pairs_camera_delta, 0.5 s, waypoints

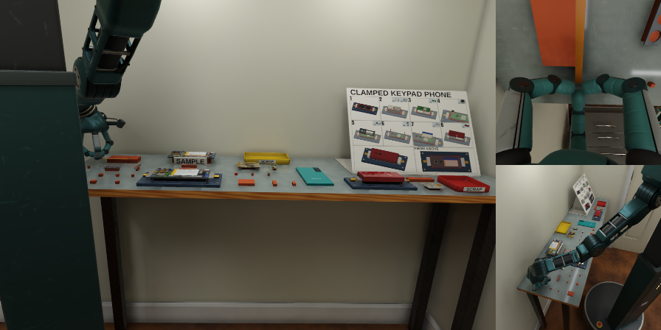R -506 -21 1044, -3 96 28, -45 24 -86, 5, tips 0 -14 137, 13 7 137, -2 1 131. Base. Camera 296, 3 -96 -28

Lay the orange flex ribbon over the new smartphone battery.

position x=+0 y=+0 z=+0 grip=+19 thumb thumb_x=+0 thumb_y=-7 thumb_z=+0 index index_x=+5 index_y=+3 index_z=-1 middle middle_x=-14 middle_y=+8 middle_z=+4 | base forward=+0 left=+0 turn_left=+0.0
